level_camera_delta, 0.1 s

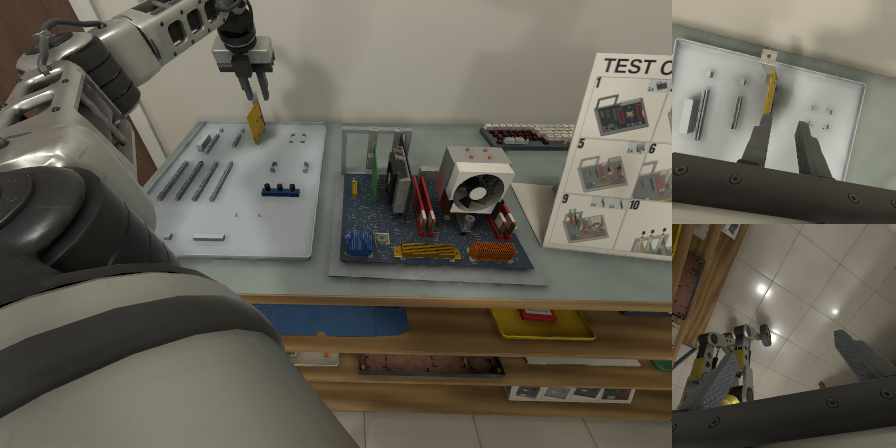R 515 102 -196, 0 100 0, 69 0 -72, 110. L -185 244 685, 1 93 37, 100 0 -3, 28. Base. Head 46 45. Camera 374, 0 70 71, 100 0 0

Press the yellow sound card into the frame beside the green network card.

R500500500 L483502516500500501500 B500500500 E499500
